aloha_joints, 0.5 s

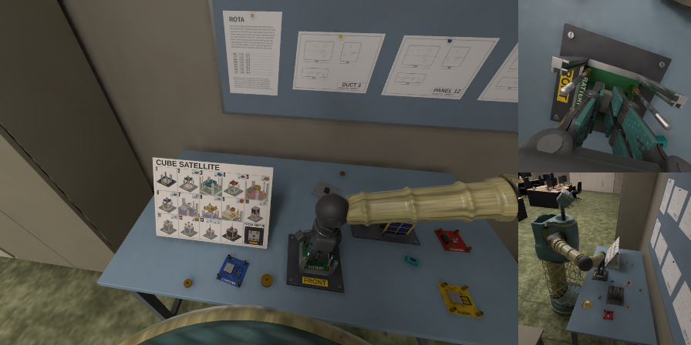R joints 98 35 61 129 79 67 -5, 513 -53 59, 0 0 -100, 99 16 0, 13. Torso joints 712. Base. Camera 130 24 745, 70 22 -68, 30 -95 0
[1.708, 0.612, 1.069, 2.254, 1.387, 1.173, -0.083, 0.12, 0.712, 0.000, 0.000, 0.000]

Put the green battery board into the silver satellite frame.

[1.681, 0.613, 1.068, 2.246, 1.357, 1.171, -0.080, 0.00, 0.711, 0.000, 0.000, 0.000]
